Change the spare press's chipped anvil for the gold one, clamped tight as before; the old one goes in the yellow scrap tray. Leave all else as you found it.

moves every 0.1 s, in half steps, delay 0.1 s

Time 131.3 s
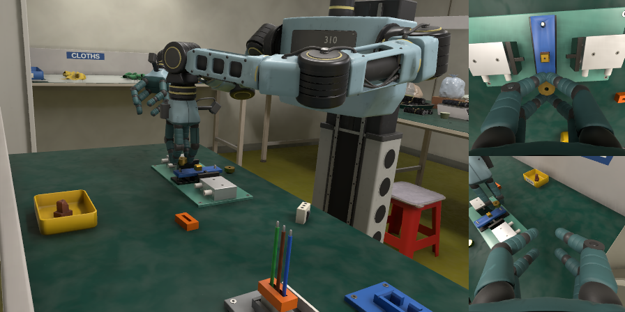C516 R442545526481559421403500524024t519480631i519520631m481521631r481480631e510535615 L474565470501600499545499411000t519505631i519493631m481494631r481506631e542513435

hold
hold
hold
L502504499501486502500t500489495i500516492m500515492r500485492
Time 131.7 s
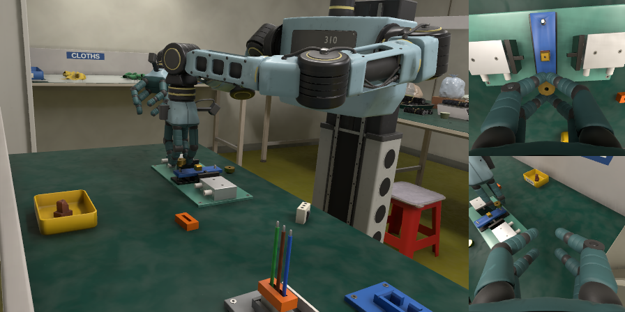C516 R442545526481559421403500524024t519480631i519520631m481521631r481480631e510535615 L474565470500600500545500411000t519505631i519493631m481494631r481506631e542513435

L502510499501470502500t500485492i500523487m500522488r500478488
L504512499500458500500t500484492i500524486m500523487r500478487
L504510501500458500500r500478487
L504508501500470500500t500486492
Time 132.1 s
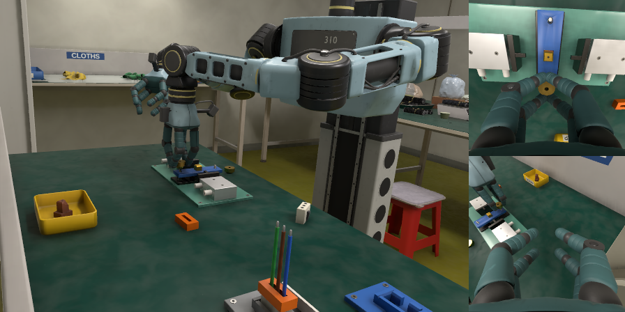C516 R442545526481559421403500524024t519480631i519520631m481521631r481480631e510535615 L474567470500600500559500419000t519502630i519496630m481497630r481504630e542515435

L503508501500492500500m500521487
L502504499500544500500
L502502499500596500500
L502500499500634500500t499488494i500519489m500518490r500482490
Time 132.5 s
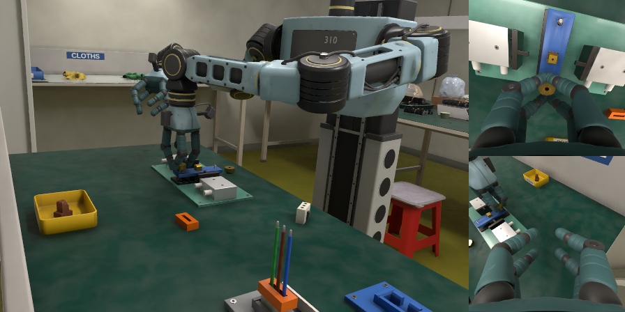C516 R442545526481559421403500524024t519480631i519520631m481521631r481480631e510535615 L474568470500600500547500412000t519502630i519495631m481497630r481504630e542515435

L502500499500648500500t499487493i500522487m500520488r500480488
L502500499500652500500i500523486m500521487r500479487
L502500499500652500500
L502500499500652500500
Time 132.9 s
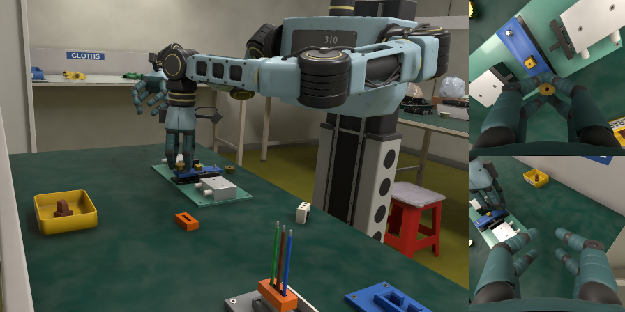C516 R442545526481559421403500524024t519480631i519520631m481521631r481480631e510535615 L474568470500600500473500404000t519502630i519495631m481497630r481505630e542512434

L502500499500652500500
L502500499500652500500
L502500499500652500500
L502500499502652499500
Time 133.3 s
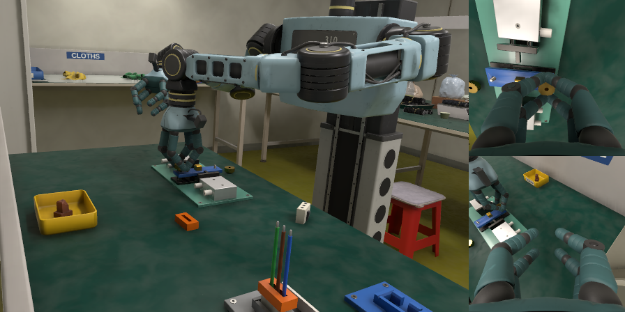C516 R442545526481559421403500524024t519480631i519520631m481521631r481480631e510535615 L474568470500600500404500471000t519502630i519494631m481497630r481505630e541510434

L502500499503652501500
L502498499501652502500
L504498499501652502500
L502500499500652500500
